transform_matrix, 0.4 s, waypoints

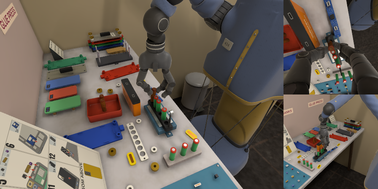R 622 77 112, 0 0 -100, -92 40 0, 21, tips 0 -16 175, 15 15 179, -15 39 178. Camera 842 524 530, -26 -70 -66, -93 37 -2
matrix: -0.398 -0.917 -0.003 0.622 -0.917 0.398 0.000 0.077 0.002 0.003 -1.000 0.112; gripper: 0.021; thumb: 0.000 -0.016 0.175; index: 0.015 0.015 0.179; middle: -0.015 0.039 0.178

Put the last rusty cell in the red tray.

matrix: -0.398 -0.917 -0.003 0.631 -0.917 0.398 -0.001 0.075 0.002 0.002 -1.000 0.176; gripper: 0.005; thumb: 0.000 -0.005 0.171; index: 0.015 -0.002 0.171
